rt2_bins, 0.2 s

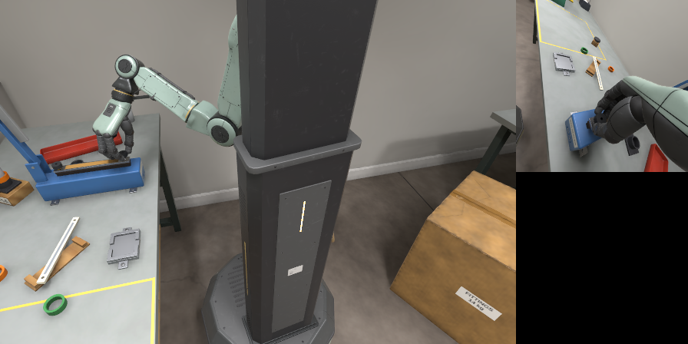R 288 403 923, 1 1 -100, -61 79 1, 18, tips 19 36 148, 31 72 150, 8 74 150, -14 52 67. Base. Camera -605 271 1508, 72 -27 -65, -35 -94 0

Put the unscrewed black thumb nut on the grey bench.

0 128 128 128 128 127 141 249 128 128 128 128 128 128 128 128 128 128 128 128 128 128 128
